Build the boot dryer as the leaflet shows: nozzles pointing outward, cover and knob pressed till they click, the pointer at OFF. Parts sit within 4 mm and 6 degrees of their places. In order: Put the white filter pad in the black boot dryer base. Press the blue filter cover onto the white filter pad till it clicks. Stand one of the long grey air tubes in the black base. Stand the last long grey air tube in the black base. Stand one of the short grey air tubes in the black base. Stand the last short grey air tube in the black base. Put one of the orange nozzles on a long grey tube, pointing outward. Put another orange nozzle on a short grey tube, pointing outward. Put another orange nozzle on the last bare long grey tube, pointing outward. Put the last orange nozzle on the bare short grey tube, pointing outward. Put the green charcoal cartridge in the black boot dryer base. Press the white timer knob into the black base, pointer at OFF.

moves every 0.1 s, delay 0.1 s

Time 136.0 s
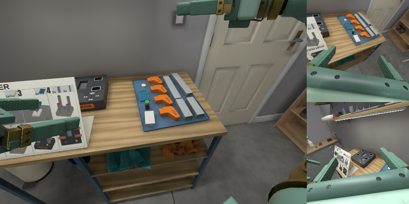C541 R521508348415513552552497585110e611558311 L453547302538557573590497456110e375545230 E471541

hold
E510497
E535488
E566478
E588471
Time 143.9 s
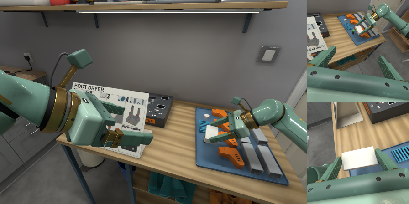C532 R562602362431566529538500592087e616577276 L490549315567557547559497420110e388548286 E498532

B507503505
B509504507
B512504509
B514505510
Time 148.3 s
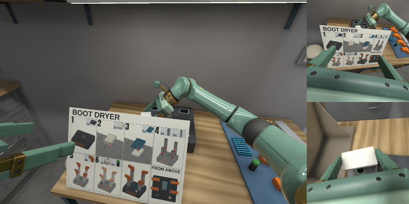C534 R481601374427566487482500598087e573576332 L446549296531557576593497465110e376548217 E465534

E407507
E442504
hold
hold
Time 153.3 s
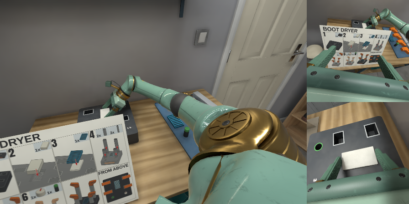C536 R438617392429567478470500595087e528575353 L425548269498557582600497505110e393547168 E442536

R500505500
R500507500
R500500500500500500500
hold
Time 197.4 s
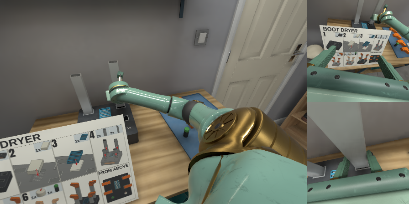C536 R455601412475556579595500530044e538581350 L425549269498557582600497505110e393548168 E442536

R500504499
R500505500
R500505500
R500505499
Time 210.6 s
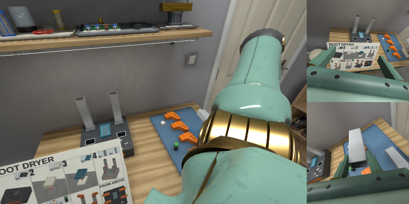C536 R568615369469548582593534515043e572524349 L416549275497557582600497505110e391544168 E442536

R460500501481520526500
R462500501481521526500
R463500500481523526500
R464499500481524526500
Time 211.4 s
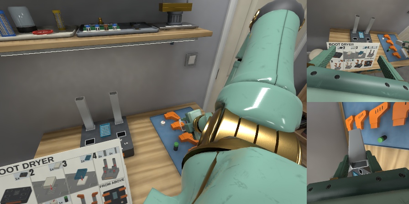C536 R535616371477571567525571434043e570509344 L416549275497557582600497505110e390544168 E442536

R465499500483529521500
R464500500484530520500
R463500500484531519500
R464499500485531518500
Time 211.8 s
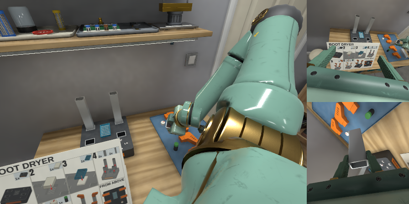C536 R519616371481580557471551419043e571512345 L416549275497557582600497505110e391544168 E442536

R462499500485532517500
R460500501486532515500
R457500501487531514500
R455499501487530513500
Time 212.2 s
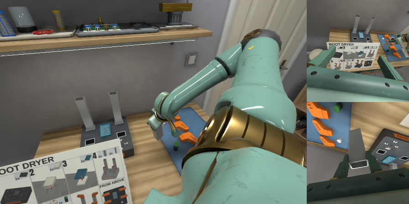C536 R502616372485587546426521437043e571524350 L416549275497557582600497505110e391544168 E442536

R451499501489528511500
R447499501491523508500
R442499502495513504500
R438498503
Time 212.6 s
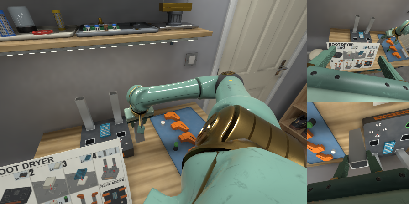C536 R480615372488592536405500468043e562556354 L416549274497557582600497505110e390544168 E442536

R436498503
R436498503
R436498503
R437499503
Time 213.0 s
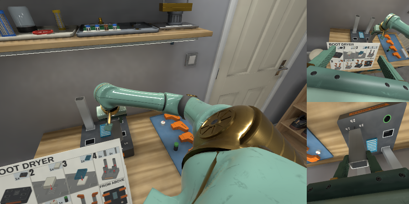C536 R453615374489593536405501469043e534577353 L417549275497557582600497505110e391544168 E442536

R437500504
R439501504
R444503504
R453506504
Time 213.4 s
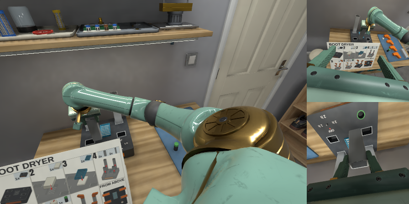C536 R426615375489593535405501469043e505579347 L417549275497557582600497505110e391544168 E442536

R470515503
R489522502
R499517502
hold
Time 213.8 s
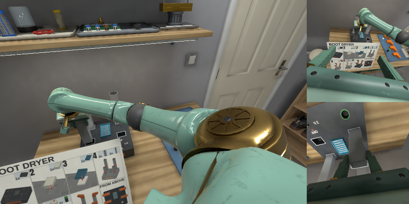C536 R414622376489593536405501469043e491577341 L417549275498557582600497505110e391544168 E442536

R502501502501500501500
hold
hold
hold
R501499500
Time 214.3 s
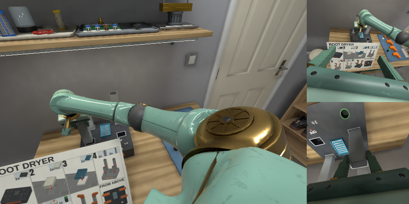C536 R415623376488592537405500469043e492578341 L417549275498557582600497505110e391544168 E442536

R501500501
R502502504501500499500
R502503505
R501503502
R500503500
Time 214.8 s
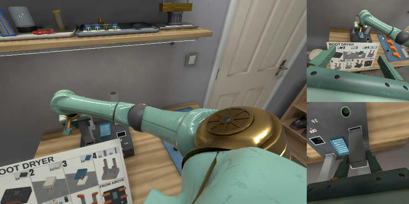C536 R415624378489592538405501469043e492577341 L416549275498557582600497505110e391544168 E442536

hold
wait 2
R501499500
hold
R501500499500501501500
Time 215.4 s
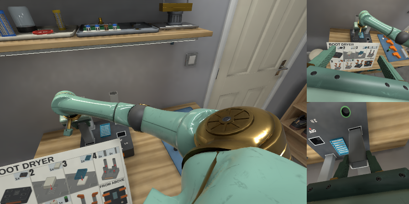C536 R415624378489592538405501469043e492578340 L416549275498557582600497505110e391544168 E442536

R500501499
R500503500
R500505500
R501505499
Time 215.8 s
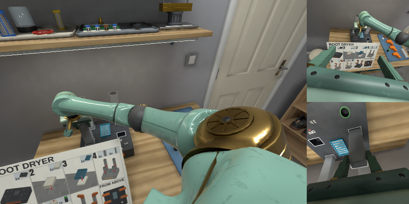C536 R415626378488592538405500470043e492578340 L416549275498557582600497505110e391544168 E442536

R501505499
R501505500
R501505500
R500505500
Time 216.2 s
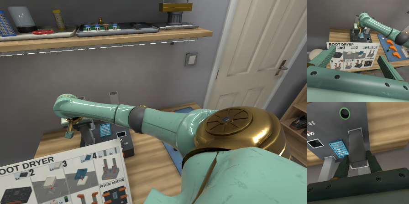C536 R415628378488592538405500470043e492579340 L417549275498557582600497505110e391544168 E442536

R500505500
R501505500
R501505500
R501505500
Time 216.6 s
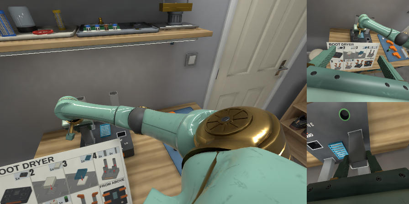C536 R415631378488592538405500470043e492580339 L417549275498557582600497505110e391544168 E442536

R500505500
R500505500
R501504500
R501505500
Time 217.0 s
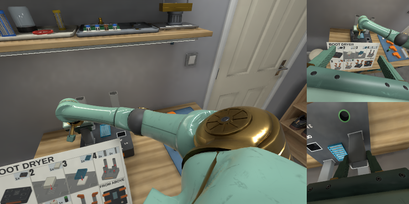C536 R415633378488592537405500470043e492580339 L416549275498557582600497505110e391544168 E442536

R501505500
R500505500
R500505500
R501507500
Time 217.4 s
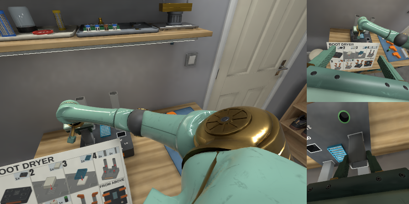C536 R415635378488592538405500470043e491581338 L416549275498557582600497505110e390544168 E442536

R501510500
R501512501
R501515501
R499501501500500500500
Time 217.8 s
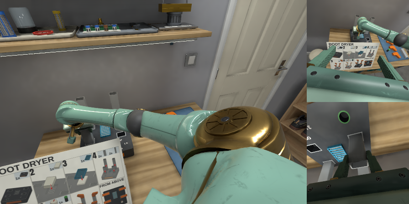C536 R414635378488592538405500470043e490581339 L416549275497557582600497505110e390544169 E442536

hold
hold
hold
hold
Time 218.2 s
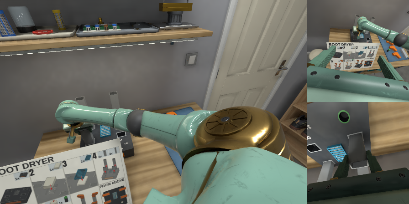C536 R414635378488592538405501470043e491581338 L416549275498557582600497505110e390544168 E442536

R500501501500500500519
hold
hold
hold
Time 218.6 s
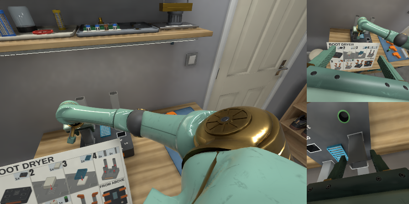C536 R415635378488592538405501470062e491581338 L417549274498557582600497505110e391544168 E442536

R501492498
R502478495
R504467489497501502500
R507461479490503505500
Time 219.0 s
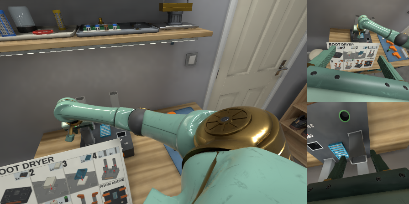C536 R415629376488592538405500470062e492580339 L417549275498557582600497505110e391544168 E442536

R518470473482506507494
R534491475476508509500e541511515
R548507485474510509500
R556508499475512509500
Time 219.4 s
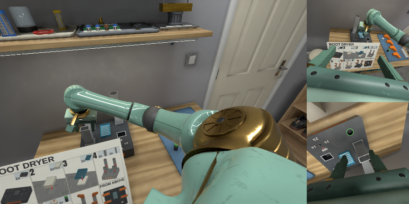C536 R426621366479597514404481481056e504583344 L417549275498557582600497505110e391544168 E442536

R558504508477514508500
R560503510478516508500
R560504509480518509500
R559504508482520509500e570494494
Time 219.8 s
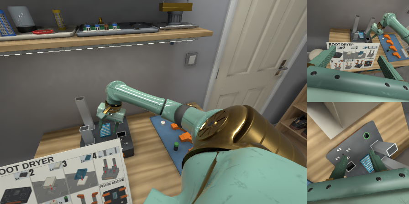C536 R450623369465593489406467511056e532585349 L417549274498557582600497505110e391544168 E442536

R558505506484520509500e567493486
R558507505485522510500e566494478
R556508505486523511500e560501469
R556509504487523512500e552510458
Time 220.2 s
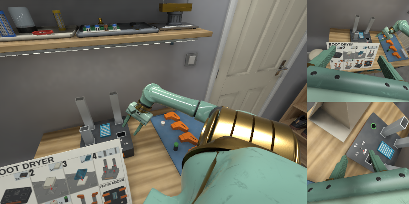C536 R475626372447583482421460547056e561582343 L416549275498557582600497505110e391544168 E442536

R556510503488523512500e543517449
R557511502489524512500
R558511500489525512500
R557510499489525512500
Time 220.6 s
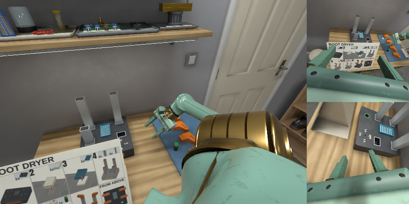C536 R499630373428569491451458577056e581588322 L416549275498557582600497505110e391544168 E442536

R558511498488525513500
R557511498489525512500e509510450
R558512497489526512500
R558512495489526511500
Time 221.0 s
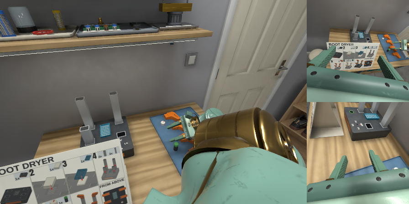C536 R523634372416554510490467594056e588593300 L416549275498557582600497505110e390544168 E442536

R558512495489526510500
R559512495489527510500
R559512494489527509500
R560512494490527507500e498500471
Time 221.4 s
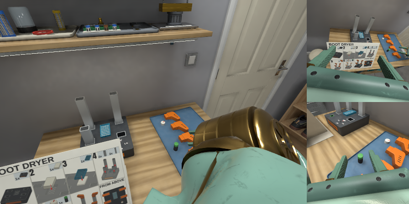C536 R549640369418544535532485594056e590594283 L416549275498557582600497505110e391544168 E442536

R560512494491528505500e496501474
R561513495491529504500
R562514495493529502500
R563514496494528500500
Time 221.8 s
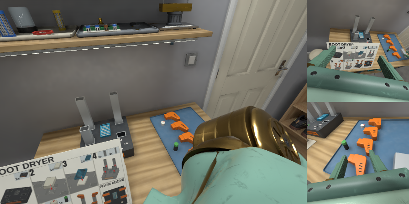C536 R575645367434545561568501573056e589593271 L416549275498557582600497505110e391544168 E442536

R562514496496527499500
R557515498498525497500
R543517502500520496500
R522521508500512497500
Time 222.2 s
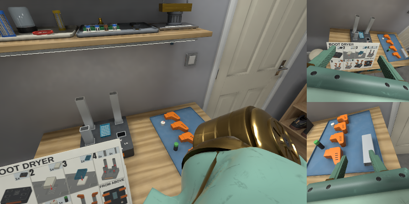C536 R600652366462549578590502543056e587593267 L416549275498557582600497505110e390544168 E442536

R504520510
R499511507500501499500
hold
hold
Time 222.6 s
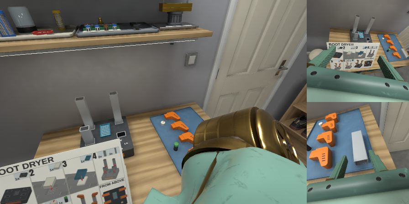C536 R603658368468550581593501537056e585597271 L416549274498557582600497505110e391544168 E442536

R499508506500500499500
R497517512
R496519514
R496518511
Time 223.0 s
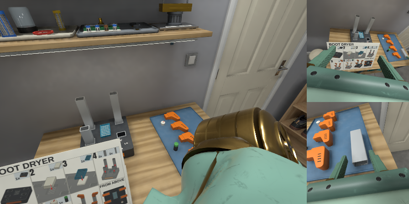C536 R602663372468550581593500537056e583599275 L416549275498557582600497505110e391544168 E442536

R497514508
R498510505
R499506503
hold
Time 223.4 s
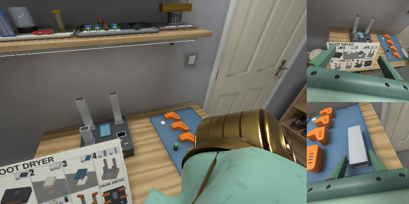C536 R601668375468550581593500537056e581602282 L416549275498557582600497505110e391544168 E442536

hold
R500499499500500499460
R500500499500500499460
R501500500500500500460
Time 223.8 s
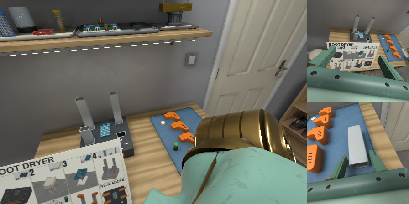C536 R601668375469550581593499537044e581602282 L416549275498557582600497505110e391544168 E442536

R501500500499500500490
R500500500500500500490
R500500500500500500490
hold
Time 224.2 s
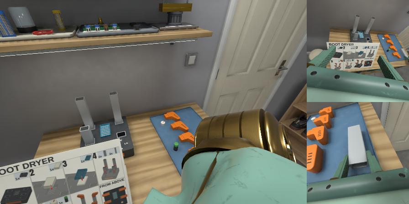C536 R601668375469550581593499536044e581602282 L416549275498557582600497505110e391544168 E442536

hold
hold
hold
R500485500
R500469498500500499500
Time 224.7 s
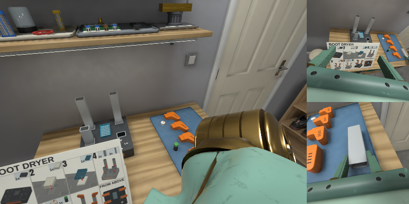C536 R601668375469550581593499537044e581602282 L416549275498557582600497505110e391544168 E442536

R502457490501497495500
R504453481503494491500
R499460471503492488500
R490468466503490485500
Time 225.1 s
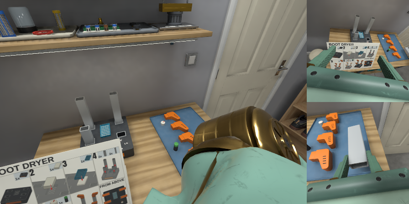C536 R602650369470552580590489541044e587594269 L416549275497557582600497505110e390544168 E442536

R472475475504488482500e494488462
R454479487504486480500e486498470
R447482497504485480500e488502481
R446483501504484479500e493500488
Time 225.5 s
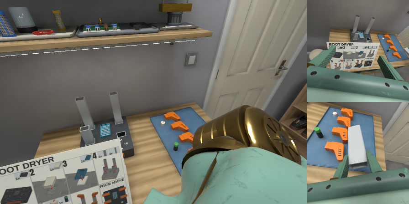C536 R588640360472557577575463555044e586588252 L416549275497557582600497505110e391544168 E442536

R447484502504483478500e495501494
R448485502504482478500e494506499
R448486503503482478500
R449487504503482477500
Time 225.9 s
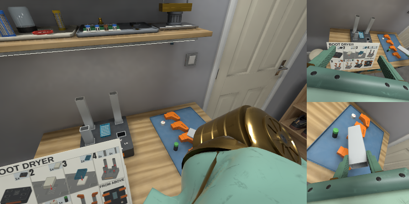C536 R565633361473562573542439567044e582589249 L416549275497557582600497505110e390544168 E442536

R450487504504481477500
R450486505503480478500
R451487505503479478500
R452487505503479478500
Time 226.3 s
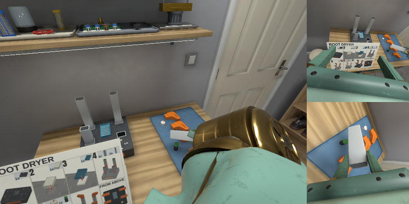C536 R543627363475568569499429570044e580596255 L417549275497557582600497505110e391544168 E442536

R451487505502478478500
R451488505502478479500
R450488505502478479500
R450487506502478479500
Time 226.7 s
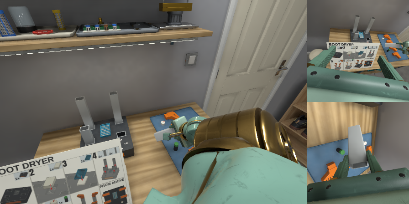C536 R522621366478574564453434559044e580602275 L417549275497557582600497505110e391544168 E442536

R450488506501477480500
R450488506501477481500
R450488507501477482500
R449488508501477482500
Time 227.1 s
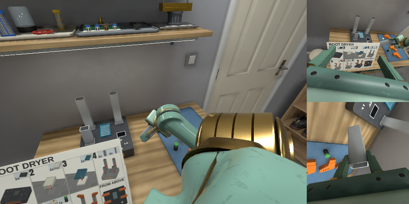C536 R499616368480579559419453536044e570607303 L416549274497557582600497505110e390544168 E442536

R449488509501478483500e458489556
R449488510501478484500e455485550
R448488512500479485500e450486540
R448490514500480487500
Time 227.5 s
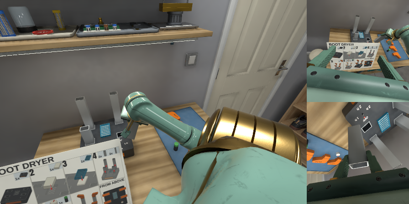C536 R477611373484583554403477505044e550603328 L416549275497557582600497505110e391544168 E442536

R451495522500480488500
R458503529499482490500
R471515532500485492500
R484525530500487494500
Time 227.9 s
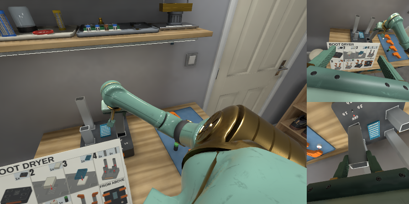C536 R458611384486586549402496479044e530596340 L417549275497557582600497505110e391544168 E442536

R493529518500492497500
R498528506
R500518499
hold
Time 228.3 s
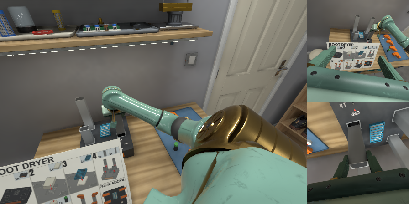C536 R455622391486587548405501470044e528594342 L416549275498557582600497505110e391544168 E442536

hold
hold
R500501499
R501502500500500501500
R501503500
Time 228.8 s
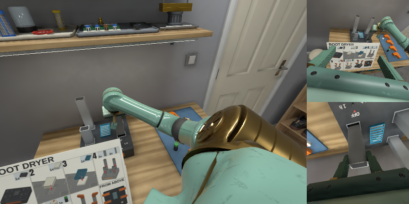C536 R455623391485587548405501470044e529594341 L416549275498557582600497505110e391544168 E442536

R501504499
R501505499
R500505500
R500505500
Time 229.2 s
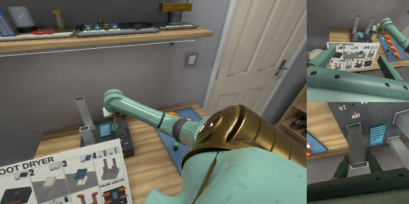C536 R455625391485587548405500470044e530595341 L416549275498557582600497505110e391544168 E442536

R500505499
R501505499
R501505500
R500506499
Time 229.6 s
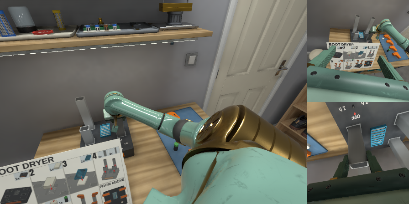C536 R455627391485586548405500470044e530595340 L416549275498557582600497505110e391544168 E442536

R500505499
R500505499
R500505499
R500505499
